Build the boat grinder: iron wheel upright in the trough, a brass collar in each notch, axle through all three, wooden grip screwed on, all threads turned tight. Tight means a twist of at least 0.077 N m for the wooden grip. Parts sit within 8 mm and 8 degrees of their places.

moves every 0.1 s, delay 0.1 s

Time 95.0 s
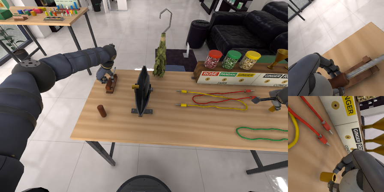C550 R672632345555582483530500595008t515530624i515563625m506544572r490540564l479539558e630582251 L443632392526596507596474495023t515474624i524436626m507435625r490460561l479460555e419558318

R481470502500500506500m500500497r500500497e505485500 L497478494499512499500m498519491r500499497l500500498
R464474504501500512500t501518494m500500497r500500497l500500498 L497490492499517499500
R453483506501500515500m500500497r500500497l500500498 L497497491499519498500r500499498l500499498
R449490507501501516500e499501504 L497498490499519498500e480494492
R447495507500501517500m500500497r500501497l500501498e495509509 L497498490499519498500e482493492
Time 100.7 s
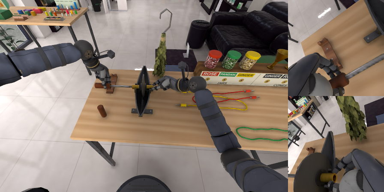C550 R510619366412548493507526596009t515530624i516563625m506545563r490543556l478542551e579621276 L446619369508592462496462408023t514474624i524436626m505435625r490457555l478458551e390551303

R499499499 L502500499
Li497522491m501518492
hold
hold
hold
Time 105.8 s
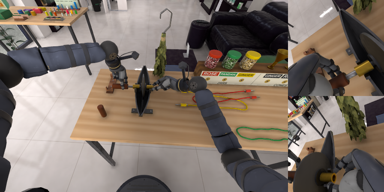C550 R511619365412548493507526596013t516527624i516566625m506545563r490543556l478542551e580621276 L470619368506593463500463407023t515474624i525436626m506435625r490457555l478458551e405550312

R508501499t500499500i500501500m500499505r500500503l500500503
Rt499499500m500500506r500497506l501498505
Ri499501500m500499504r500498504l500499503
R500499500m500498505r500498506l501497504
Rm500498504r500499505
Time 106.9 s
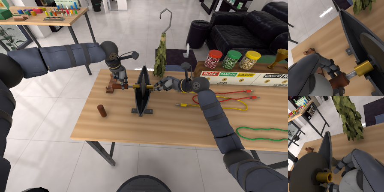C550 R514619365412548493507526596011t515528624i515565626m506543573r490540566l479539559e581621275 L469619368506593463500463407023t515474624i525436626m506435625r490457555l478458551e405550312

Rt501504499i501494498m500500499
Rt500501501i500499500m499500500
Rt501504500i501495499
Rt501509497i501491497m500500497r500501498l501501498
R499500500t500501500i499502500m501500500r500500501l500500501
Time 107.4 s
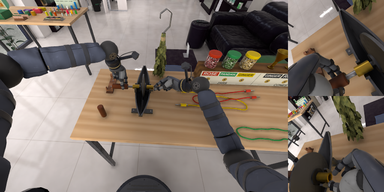C550 R514619365412548493507526596003t515532624i516558625m506543574r490540566l479539559e581621275 L469619368506593463500463407023t515474624i525436626m506435625r490457555l478458551e405550312

R497500500t500498501m500500501r500500501l500500501
R496500500i499508502m500500502
R496500500
R496500500
R496500500
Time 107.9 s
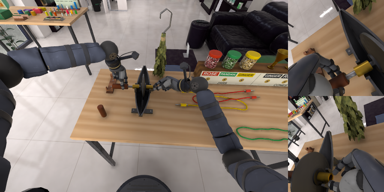C550 R512619365412548493507527596005t515532625i516561625m506544574r490540566l478539560e580621275 L470619368506593463500463407023t515474624i525436626m506435625r490457555l478458551e405550312

R497500500 L502499500
L504499500
L508499499
L511499499
L512500499
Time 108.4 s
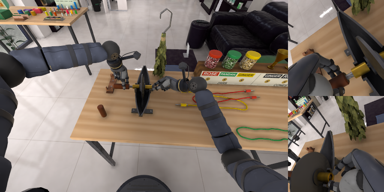C550 R511619365412548493507526596006t515532625i516561625m506544574r490540566l478539560e580621275 L472619368506593463500463407023t515474624i525436626m506435625r490457555l478458551e406550313

L512500500
L510500500
L507501500500500498500
L504502499
L501502500
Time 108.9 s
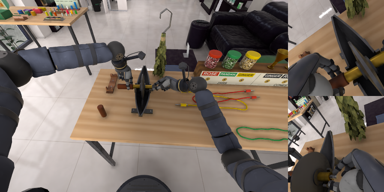C550 R511619365412548493507526596006t515532625i516561625m506544574r490540566l478539560e580621275 L477619368507593463499463407023t515474624i525436626m506435625r490457555l478458551e409550315

L500502500
hold
hold
L500500500
hold
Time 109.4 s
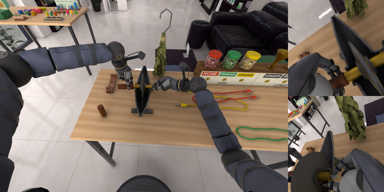C550 R511619365412548493507526596006t515532625i516561625m506544574r490540566l478539560e580621275 L477619368508593463499463407023t515474624i525436626m506435625r490457555l478458551e409551315

hold
hold
L500500500
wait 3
R516495499t500495500i499505500 L500501500t506472490i496516494m500513494
R530488498501499499500t500487500i499514500 L500502500500500499500t502492498i499505499m500504499
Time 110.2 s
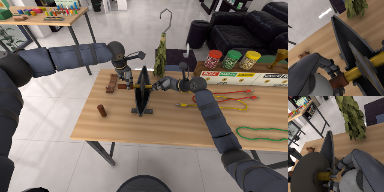C550 R511619365412548493507526596006t515532625i516561625m506544574r490540566l478539560e580621275 L477619368507592463499463407023t515474624i525436626m506435625r490457555l478458551e409551315

R528477495504496496500t500479500i500521500 Lt500501500i500499500m500499500
R513467494508492493500t500480500i500520500 Lt500502500i501497500m499497500
R495463493510490491500i500512500 L500500499t500502500i501496500m499496500
R481465493511489490500 L499496500t500503500i500495500m500495500
R474467493512488490500 L497481500t500510500i499488500m500489500r500501502l500501501
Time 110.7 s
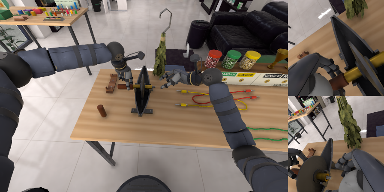C550 R520606363418556490499516599040t515509625i515585625m506544574r490540566l478539560e588615279 L477619368508592463498463407029t515477624i525433626m506433625r490457555l478458551e408551314

R474469492512488490500 L493467500t500510500i499487500m500488500r500502506l501502505
R475472492512489490500 L478465501r500502504l501503505
R475476492512489489500 L461469502t500503500r500502507l501502506
R473481492511488489500 L449475502i499499500l500500503e469489482
R472485492511488490500 L446478503499500500500r500501505l500500503e470489480
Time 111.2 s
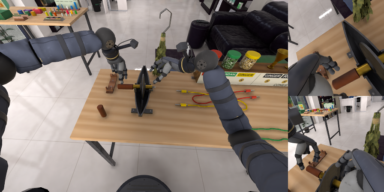C550 R507591359433573489480496598042t515507625i515586625m506544574r490540566l478539560e584607291 L468605368508593463499463407053t515487624i524420626m506420626r490459561l479461556e401546311

R474489492511489490500 L447480503r500500502
R475491491512489490500 L450481502
R476494492512488490500 L459484502r500500501l501500501
R475497491511488490500 L470489501
R475499492511489490500 L484494501
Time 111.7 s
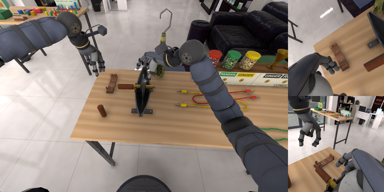C550 R494586354451587494457482588042t515507625i515586625m506544574r490540566l478539560e579600300 L441595370508592462499462407053t515488624i523419626m506419626r490460566l479461559e388542301

R475499492512489490500
R475499491512488490500
R475499491511488490500
R475500491511489490500
R474500491512489490500
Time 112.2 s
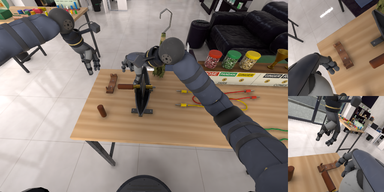C550 R480586350469595504435475572042t515507625i515586625m506544574r490540566l478539560e571595306 L437593370508592462499462407053t515488624i523419626m506419626r490460566l479461559e386542299

R474501491512489490500
R475503491511489490500
R475506490511488490500
R475508490512488490500
R475512491512489490500
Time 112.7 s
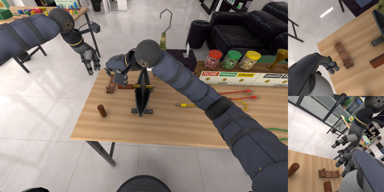C550 R467588346485597520417476550042t515507625i515586625m506544574r490540566l478539560e562589311 L437593370508592462499462407053t515488624i523419626m506419626r490460566l479461559e386542299

R475515491512489490500
R476520490511488490500
R476523490511488490500
R475525491512489490500
R475528491512489490500
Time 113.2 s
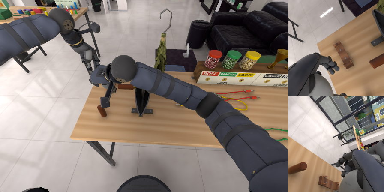C550 R454597341497592539405485526042t515507625i515586625m506544574r490540566l478539560e553586312 L437593370508592462499462407053t515488624i523419626m506419626r490460566l479461559e386542299

R476531490511488490500e485492503
R477533491511489491500e488483506
R485530494508493494500e492483506
R493526497503496497500e497491503
R498515498e500497501
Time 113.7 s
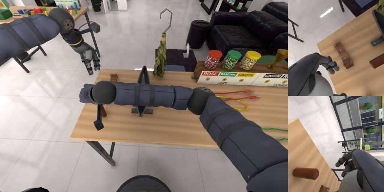C550 R443611338503583556400498507042t515507625i515586625m506544574r490540566l478539560e545581314 L437593370508592462499462407053t515488624i523419626m506419626r490460566l479461559e386542299

Re500500500
R501500500500500500500
R500500500
R500502500t500503500i500496500
R500511499t500504500i500495500
